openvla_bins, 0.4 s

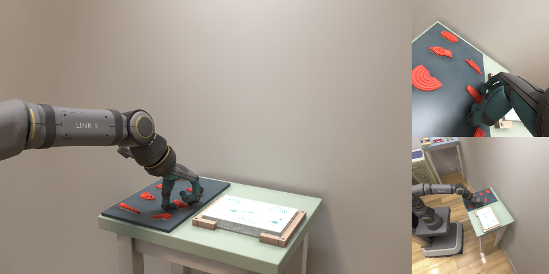R -48 148 880, 0 96 27, 85 -14 50, 16, tips 14 19 91, 14 59 91, 5 37 63. Base. Camera 378, -1 -97 -26

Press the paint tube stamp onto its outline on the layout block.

129 128 128 128 128 128 52 128 128 128 127 129 128 128 128 128 128 128 128
